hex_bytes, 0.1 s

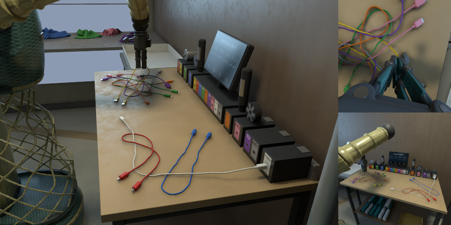R -131 442 1481, 0 100 0, 10 0 100, 3. Base. Camera 523, 1 43 90, 100 -2 0

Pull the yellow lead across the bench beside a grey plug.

7EC8647F08028039E1FFF800800800
